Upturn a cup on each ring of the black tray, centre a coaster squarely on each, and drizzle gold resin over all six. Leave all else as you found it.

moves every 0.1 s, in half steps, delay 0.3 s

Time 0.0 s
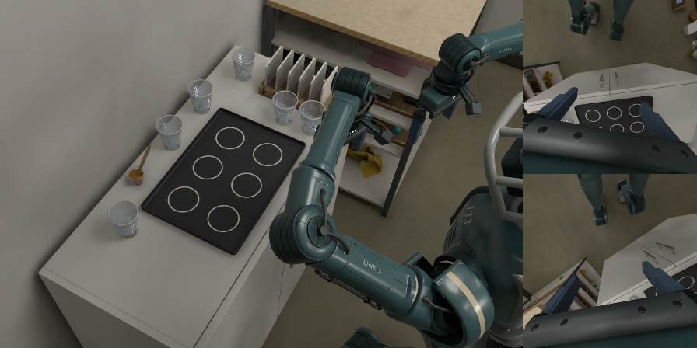C553 R600743469499600500423499437110e667701501 L543738440500600500423500436110e520695370

hold
B504501505
B514505516
B528511532
B541517548
B550521559
B555523566
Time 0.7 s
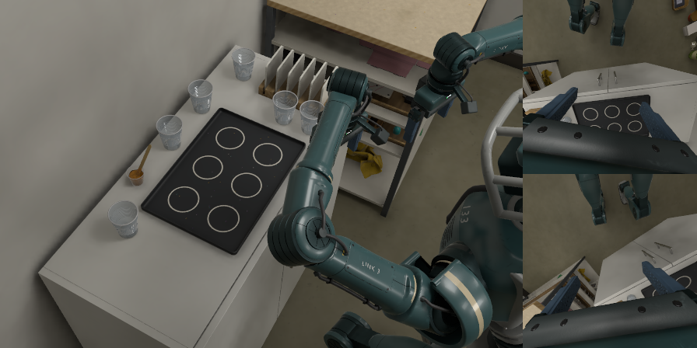C553 R595743469499600500424499434110e663701503 L539738439499600500425500434110e518695369

B556523567
B555523565
B548520557
B538516546
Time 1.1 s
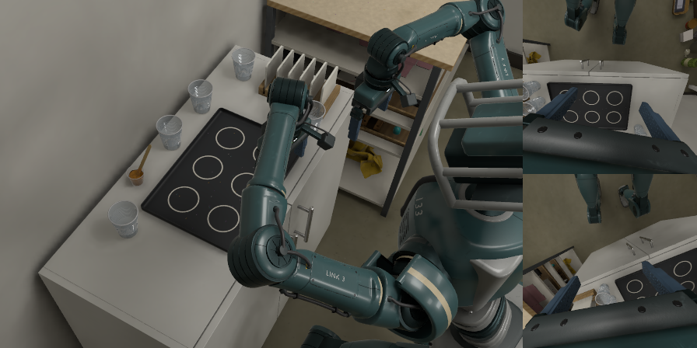C553 R561743472499600500437499422110e626701515 L511738432500600500437500422110e504695361

B526511532
B512505515
hold
hold
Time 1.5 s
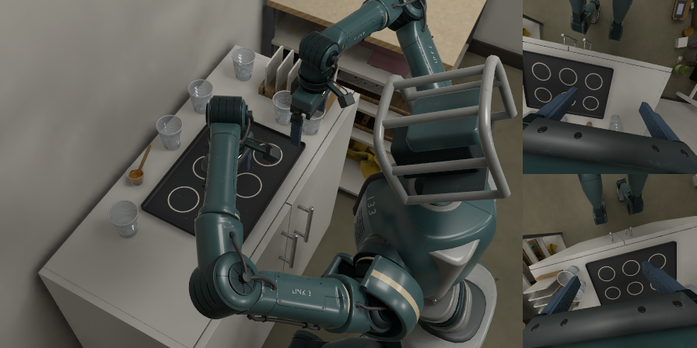C553 R529743468500600500450499413110e584701522 L486738422500600500450500413110e490695349

hold
hold
hold
hold
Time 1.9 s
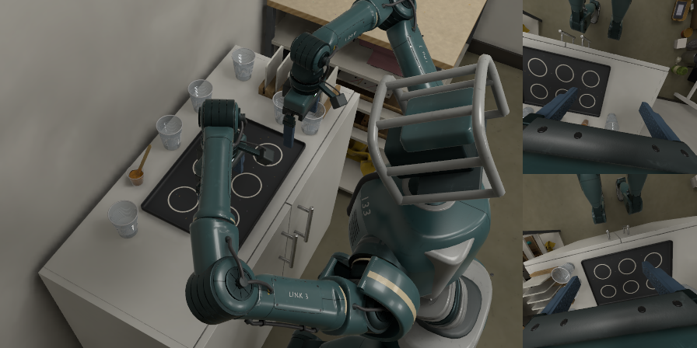C553 R528743467499600500451499413110e578701522 L485738420500600500452500412110e489695346

L500500500500458500500
L500500500500414500500e515480498
L500500500500394500500
L500500500500392500500e522474498
L500500500500394500500
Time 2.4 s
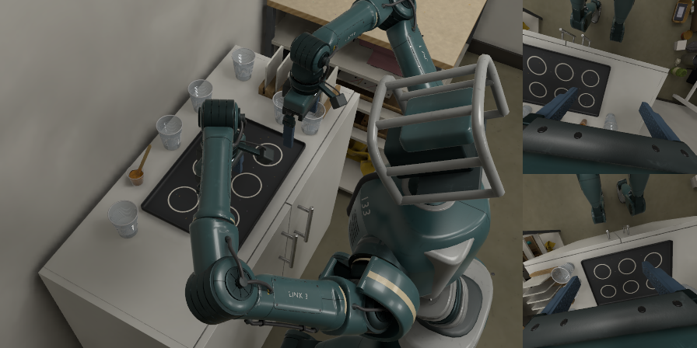C553 R527743467499600500451499413110e578701522 L485738420500600500461500408110e489694346

L500498500500392500500e526472500
L500500500500394500500
L500500500500394500500
L500500500500394500500e512488500
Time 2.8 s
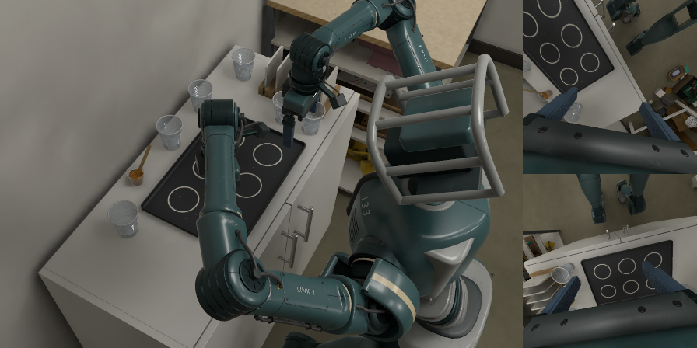C553 R527743468499600500451499413110e578701522 L485738420500600500537500407110e493689346

L500500500500392500500e504496500
L500500500501392502500e504498500
L500500500501392502500e502500499
L500500500500394500500e496504500
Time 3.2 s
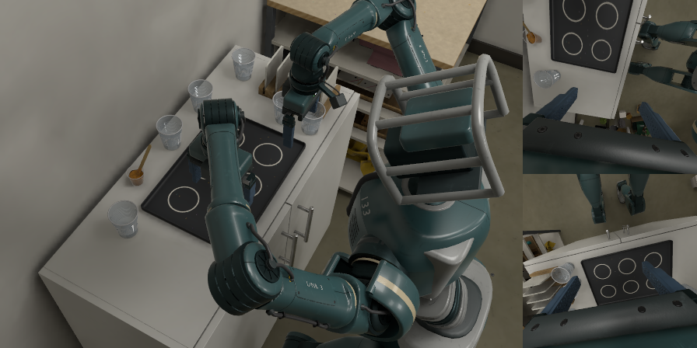C553 R527743468499600500451499413110e578701522 L485738420500600500591500459110e497685347

R500500500500502500460 L498500501500400500470e497502499
R497500502498508501460 L492500503502428503500
R494500506496518505460 L483498503504458507500
R483500515494528506460 L459498506505470511500e491508501
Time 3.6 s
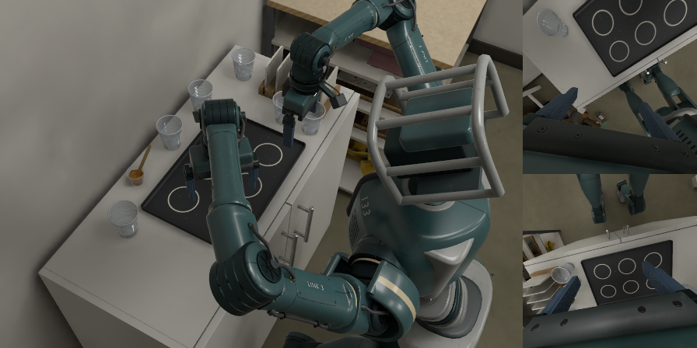C553 R527743467499600500451499413110e578701522 L485738420500600500594500535110e498685346

R473502524493536507500 L433498513505468516500e483512511
R462502530491538508500 L409498521506464517500e486508523
R458500535491538508500 L400498524506464517500e492502533
R457500536490538506500 L398496526509466518500
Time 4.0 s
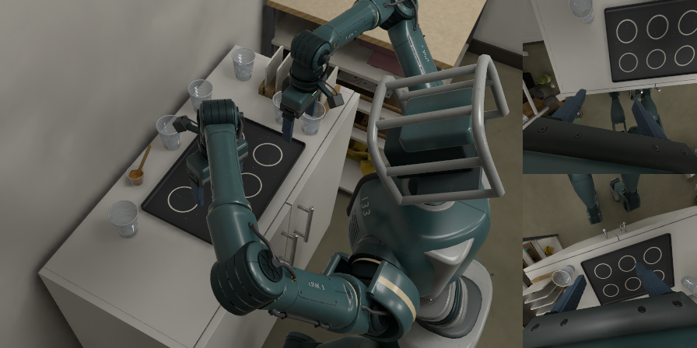C553 R526743469497600497441496419083e579702523 L481738421495600502573503568080e497685346

R457500536490540506500 L395498525507464519500
R457500536490538506500 L397496524506464517500
R457500536489538505500 L398498526506464517500e477522550
R457502536487538506500 L396502527507464519500
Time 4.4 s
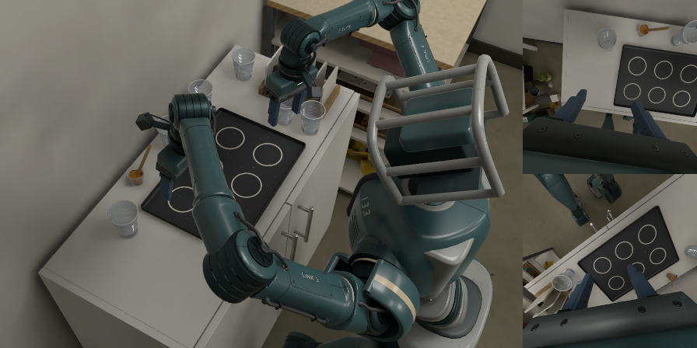C553 R517743476490599492422487439061e581704525 L461737426482598503552507585080e495686353

R455502537487538506500 L400510524507464519500e475532555
R456500539486538504500e498504501 L412526522507464519500e476536548
R457500536485538502500 L432548516508464516500e477536535
R457500534485538502500 L456570509508464516500e477536516
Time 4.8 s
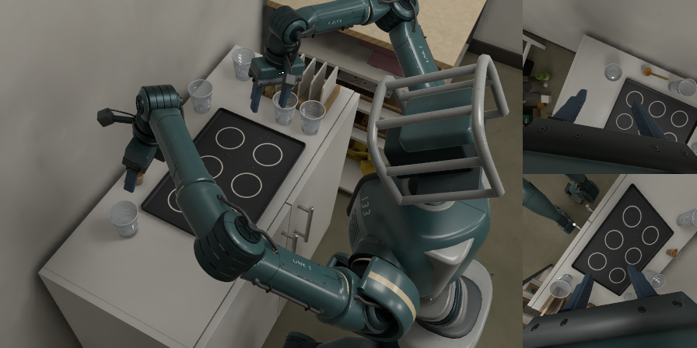C553 R509743482485598488410481461061e581706526 L442737430471596502530508595080e491690363

R460500534486536504500 L480580503506466517500e480530503
R466502528485536502500 L496586498506468517500e479530497
R476504522485536502500 L502586496506472513500e479534497
R484516512484534501500 L502584499504484507500
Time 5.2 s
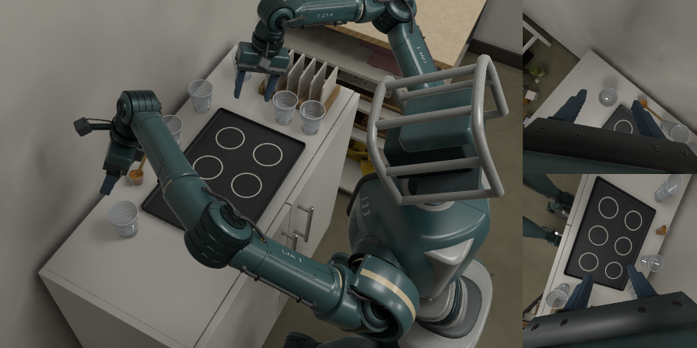C553 R499743491477596482403476494061e580707527 L425747434458591496500504600080e486698371

R494524506487528501500 L500574500
R498526501491518501500 L500552500
R500520500 L502530499
L502514499
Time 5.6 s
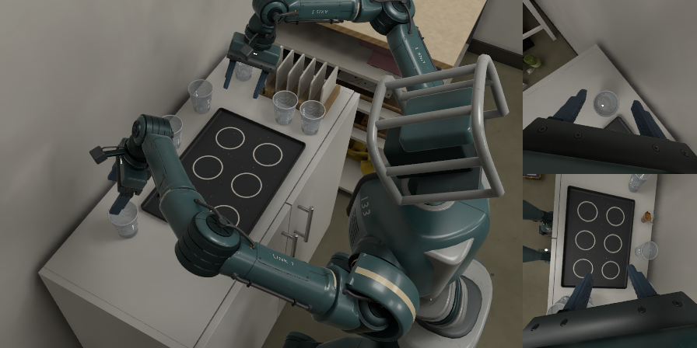C553 R493743496472593478405475518061e580709527 L424762433452587491482500598080e482704371

R500504500
L500500500
hold
hold
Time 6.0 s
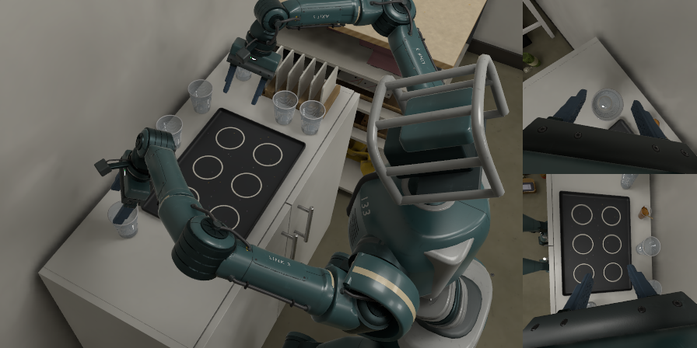C553 R493748496469592476408476530061e581711529 L425772433451587491481500598080e480707371

hold
hold
hold
L501500502
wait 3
R500500500490532492500
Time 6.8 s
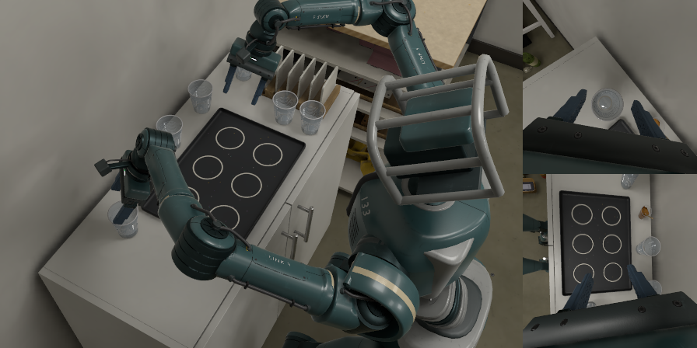C553 R493748496469592476407476530061e581711529 L425772433451587491481500598080e480707371

R500500500479562485500
R500500500474578481500
R500500500477574481500e506482494
R500500500485548488500 L500508500
L498520501500498500497
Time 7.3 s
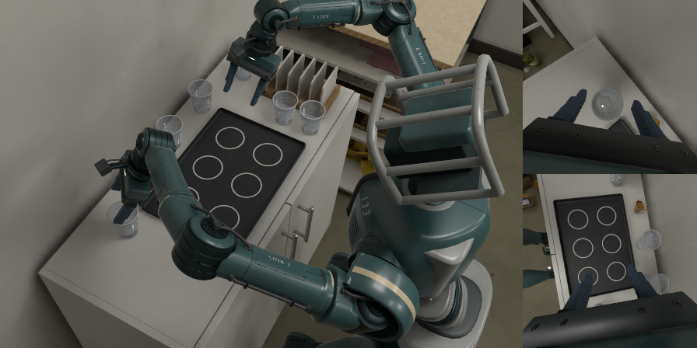C553 R493749496469592476415484550061e581710529 L425772433451587491481500598080e480707371

L498540501e488530500
L498554501500500500497e483540499
L499550498
L500530500500500500497
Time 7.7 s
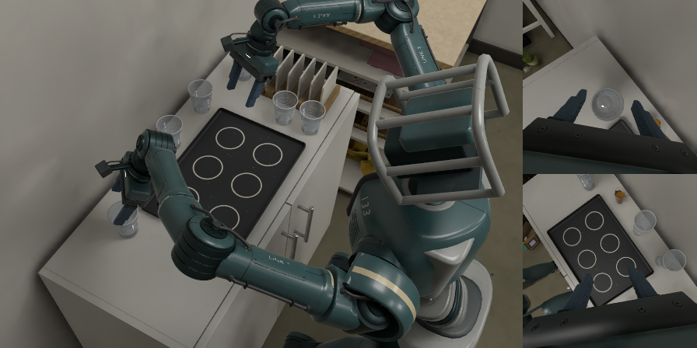C553 R493748496469592477437498578061e582708528 L425773433451587491481500598080e480708372

L500512500
L500504500500500500497
hold
L500500500500500500497
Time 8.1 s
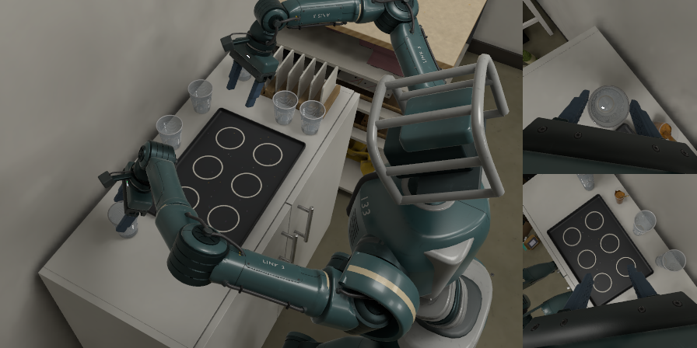C553 R493748496469592477437498577061e582708528 L424783434451587490481500598071e477714372

hold
L500498500500500500497
hold
R500500500497502499500 L500498500
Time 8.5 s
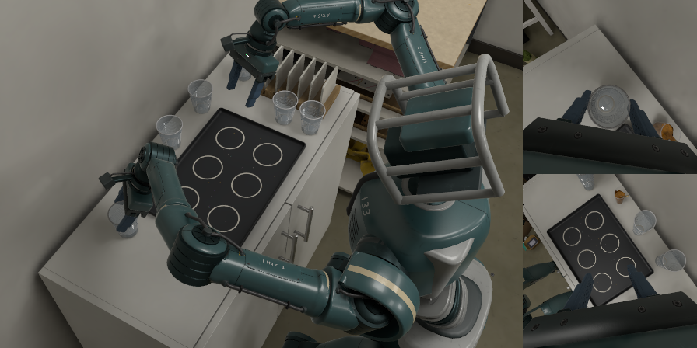C553 R493748496469592477437498577061e582708528 L424784434451587490480500598065e477714372

R499500498492506498500 L500490500
R499500498487512494500 L500476500
R498500497480520491500 L499448498506500499500
R495500492475524490500 L498426497511500495500
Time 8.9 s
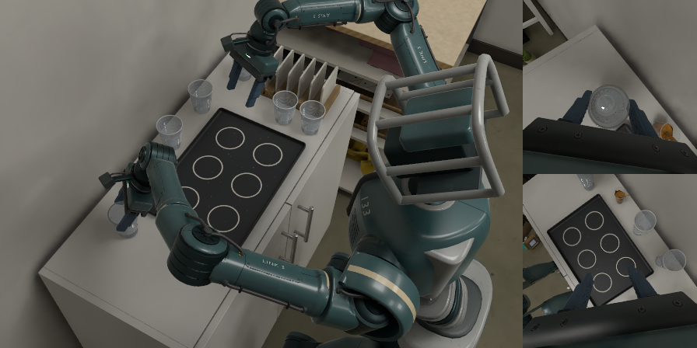C553 R493748496469592476437499578061e582708528 L424784434451587490481500598063e477714372

R492500491473526491500 L498412497521500489497
R491500489472528489500 L501408497529500482496
R491500489472528489500 L506408499535500481509
R492500486472526489500 L515418505537500480497
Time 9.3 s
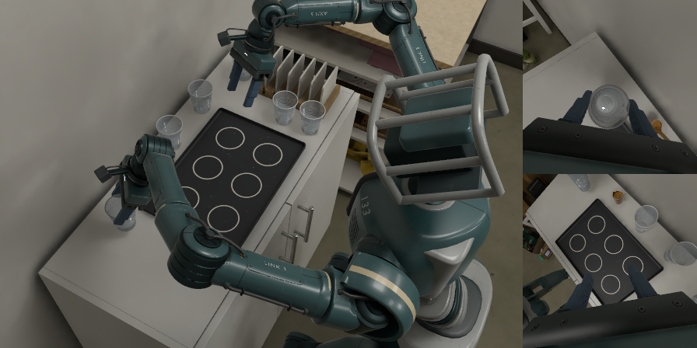C553 R492749495470590468448513584061e581710528 L424774433453588494481496598063e478711369

R493502488472528489500 L527442514537500480496
R493502488472528489500 L538468523535502481509
R493502488472526489500 L547490530535502481500
R493502488472526489500 L552502531535500481497e499516461
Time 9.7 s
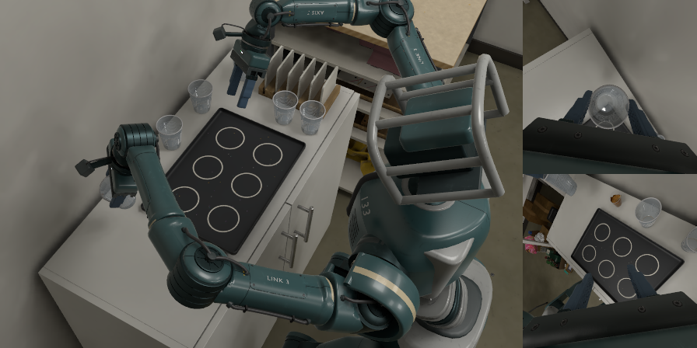C553 R490749493470584456467534588061e580712529 L426755433465592515478476595062e479708358

R491500489472528489500 L555508532535500481500
R493500488472528489500e508506505 L556508533537500480500
R493502488472526489500 L553508533536500478496
R493502488472526489500 L553508533534500479509
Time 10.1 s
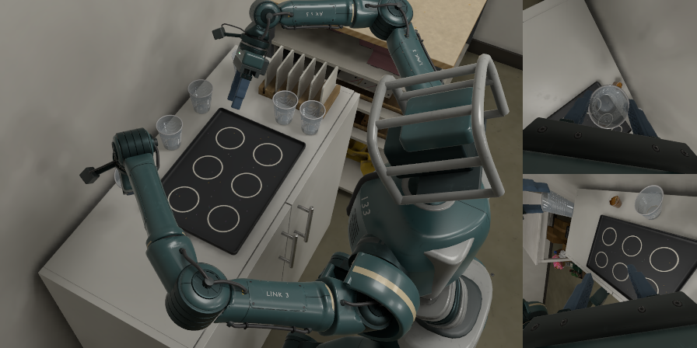C553 R489749490467577445488554583061e581715531 L435752439478589539474456586061e479710350

R493504488472526489500 L555508536535500481500
R494502490474526488500 L555508536535500481500
R493502488474528488500 L555508536537500480500
R493502488472528489500 L555508536537500480500
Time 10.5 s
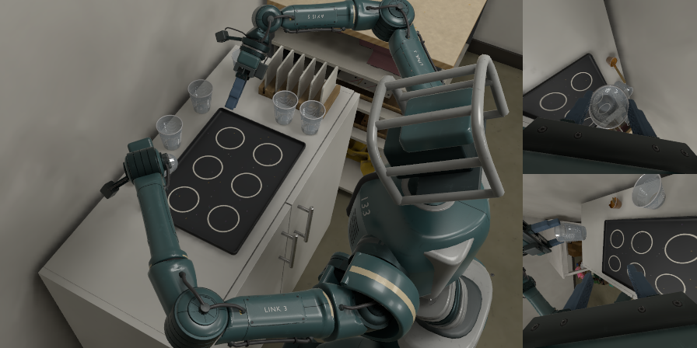C553 R487749488461568437509570571061e583717532 L446753446490579561466440572060e478717343

R494502487472528489500 L555508536535500481500
R494500487472526489500 L555508536535502481500
R493500485472526489500 L552508534537502480500
R492502486472528489500 L544510529535500481500
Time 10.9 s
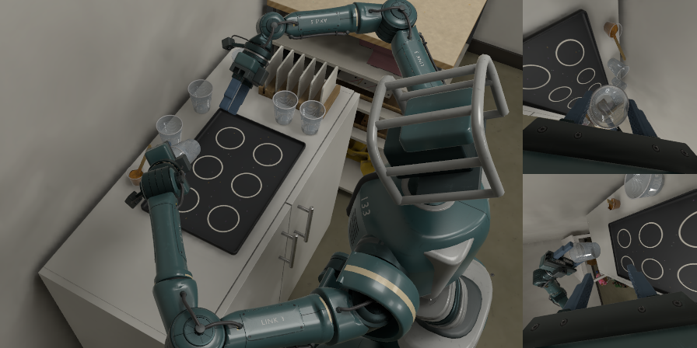C553 R486749485454558433527581552061e585719533 L458755454500561579456428555061e477724338

R493502488472528489500 L533506522525500487500
R494502487472526489500 L523502514515500493500
R494502487472526489500 L512500509
R494502487472528489500
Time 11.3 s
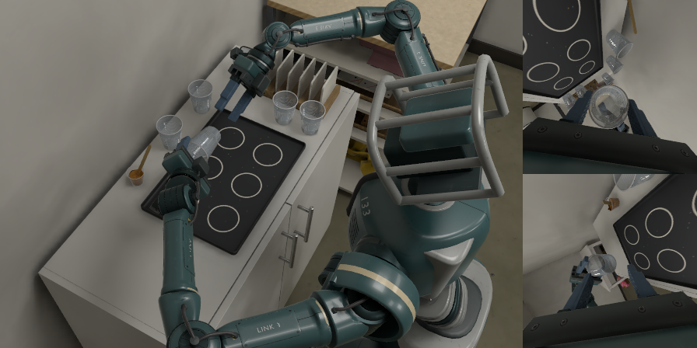C553 R484750483445548432542586527061e588721535 L469757461507538592446424536061e476733336

R495502489472528489500
R496504490474526488500
R499512494474526488500 L500500500
R500520496476524491500
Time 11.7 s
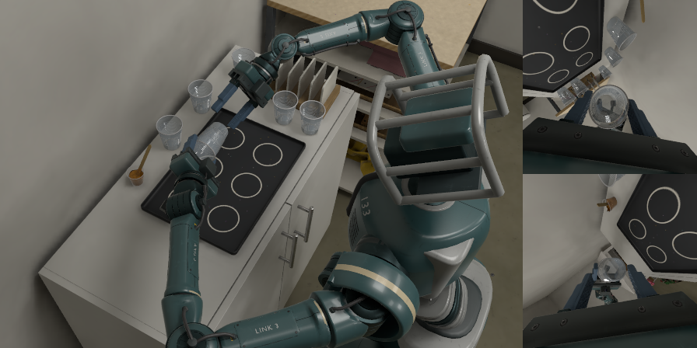C553 R483750480435540435552585500061e591722535 L472757463508532594444423531061e476735337

R502524499484516493500
R500522500492508495500
R500512500497502499500
hold
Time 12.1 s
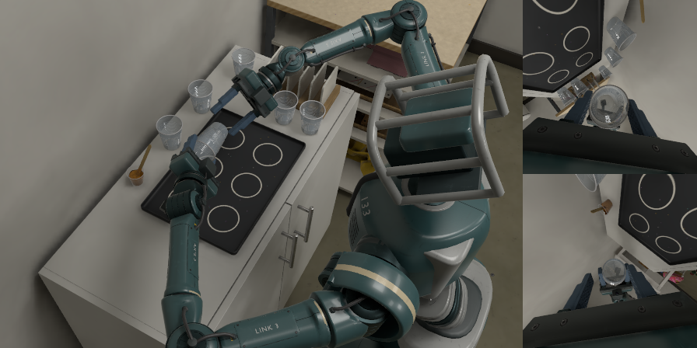C553 R482752479426533441556578474061e593722536 L472757463508532594444423531061e476735337

hold
hold
R497494492
R494490483500500500497
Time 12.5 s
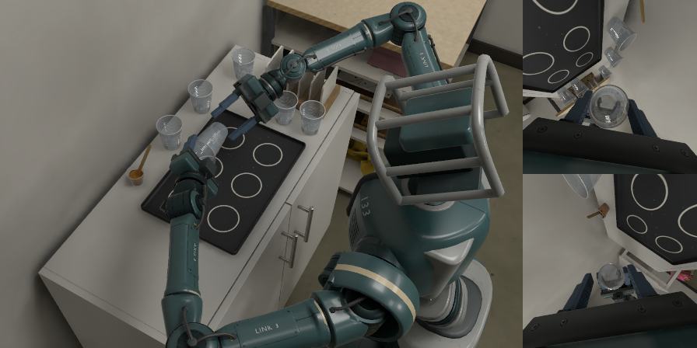C553 R483755479425532442556576469061e593724536 L472757463508532594444423531061e476735337

R485490465
R478492453
R479496459500500500497
R487498475
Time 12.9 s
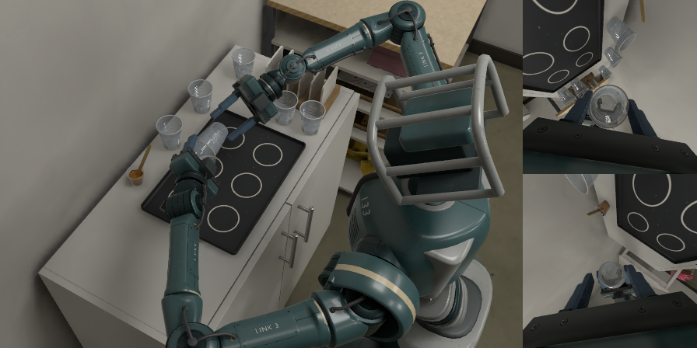C553 R482754476425532443556576469058e592722536 L472757463508532594444423531061e476735337

R494500490
hold
hold
R501500502500500500497
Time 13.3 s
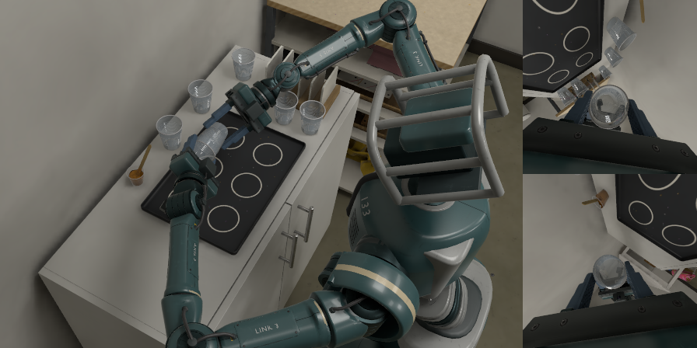C553 R478753469425532442556576469055e585719533 L472757463508532594444423531061e476735337

R500500500500500500496
hold
R500500500500500500497
hold
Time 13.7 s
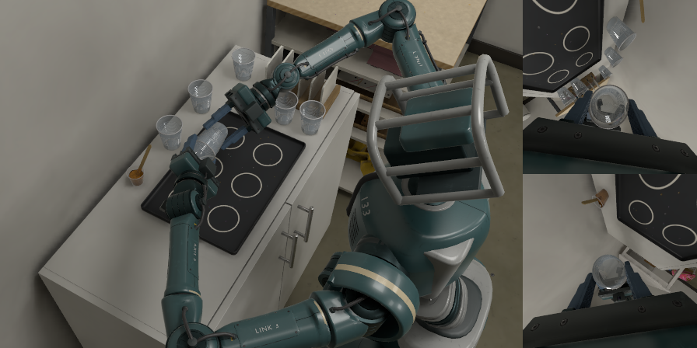C553 R478753469425532442556576469051e585719533 L472757463508532594444423531061e476735337

hold
L500500500500500500519
hold
L500500500
hold
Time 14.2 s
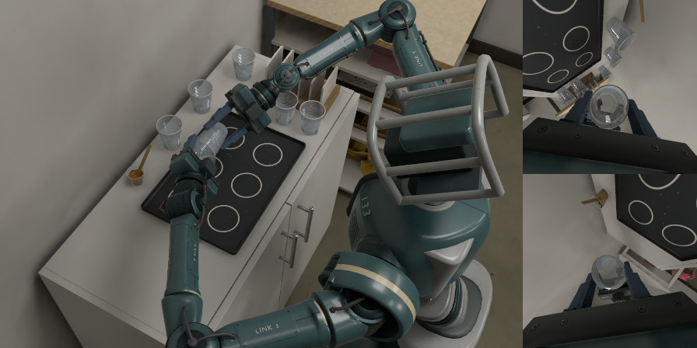C553 R478754469425532442557576469049e585719533 L472757463508532594444423531061e476735337

L499500498
R502500503 L496500490
R505500508502500499500 L489500479
R508498516511498495500 L480498463
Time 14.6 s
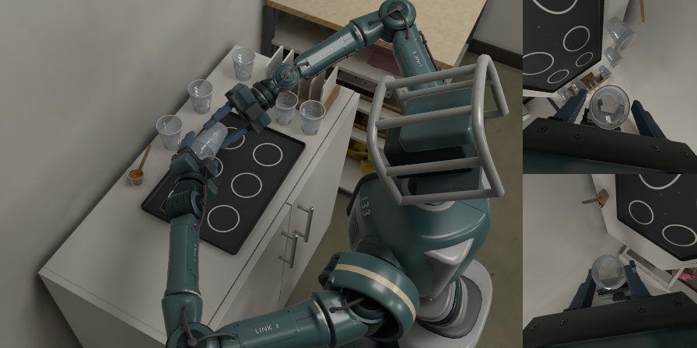C553 R478753469425532442556576469049e585719533 L472757463508532594444423531080e476735337

R510498520521498492500 L474496455
R509496525530498488500 L480494463
R507498531533496484500 L491494482
R506496541536496482500 L497492495
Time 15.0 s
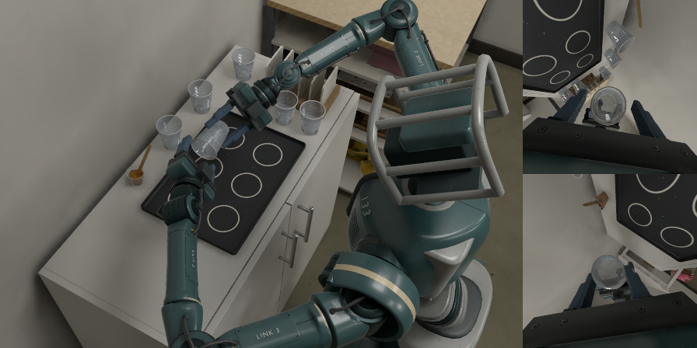C553 R479753471425535443558576471050e586717533 L470757459508532594444423531080e477738333

R508498547537498484500e499426453 L498492497
R509496549539498483500e500434455 L498490497
R509496549537496484500e498456466 L499492498
R508496551537496484500e497472476 L497492499
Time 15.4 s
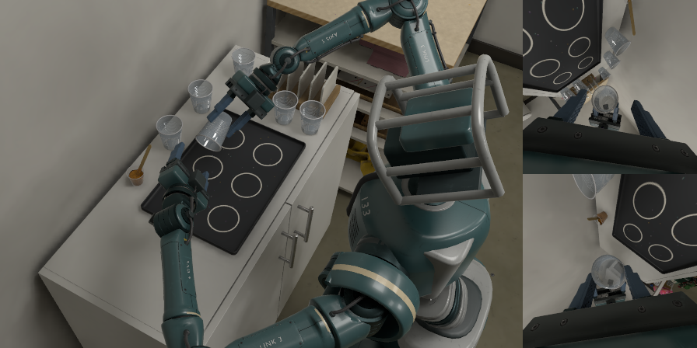C553 R481753477431554451566575490050e587702526 L467756454508532594444423531080e479739329

R510498550536498482500e494482483 L499494498
R509498549538498481500e490488487
R508498547537496484500e488494491 L500498500
R508500547537496484500e486498492
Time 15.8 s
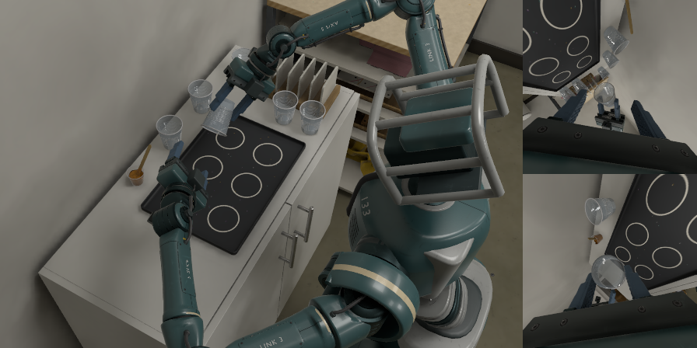C553 R483752487440573467574567512050e587692519 L467754453508532594444423531080e479739329

R508500547537498484500e484502493
R508502547537498484500e481504495
R507510542537496484500e477506498
R507528534539496483500e470510497
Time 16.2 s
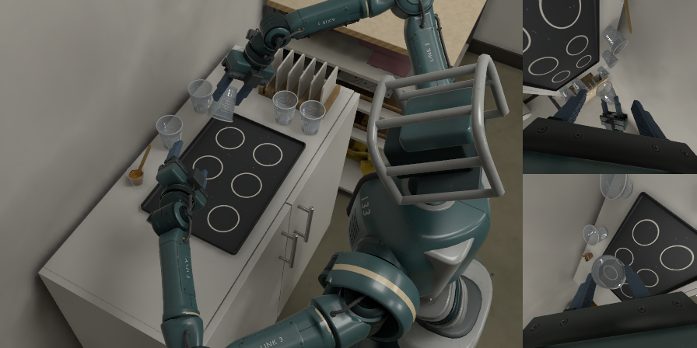C553 R484752497450586487580551530050e585690517 L466753453508532594444423531080e479738328

R504548521537498484500e460518496
R502570511536498482500e451528497
R499580503536496482500e442538498
R499582498537496484500e439544496
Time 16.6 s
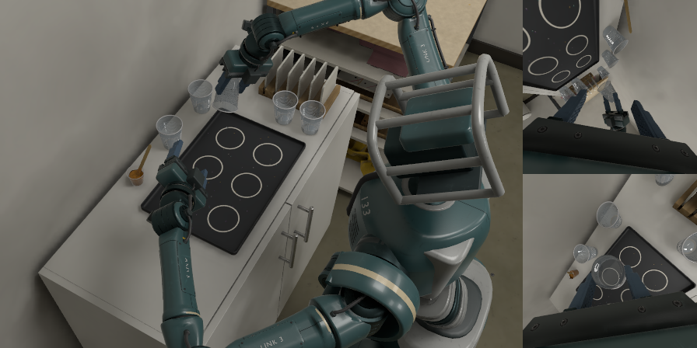C553 R486754506460591511584532543050e580691516 L466753453508532594444423531080e479738329

R498574497532496487500e442544494
R499556498521498492500e461532494
R500534500510500496500e479516497
R500514500
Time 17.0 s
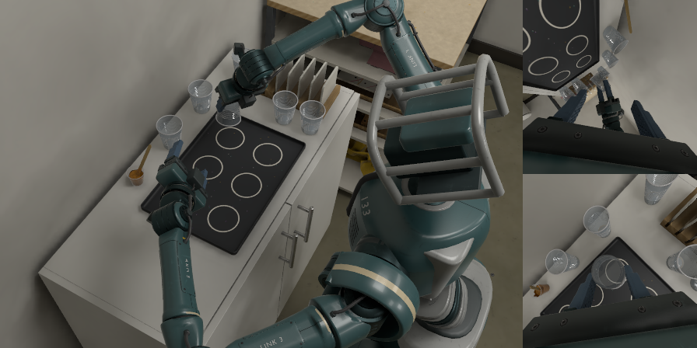C553 R486770507471589534586508550050e568699515 L466753453508532594444423531080e479738329

R500504500
hold
hold
hold
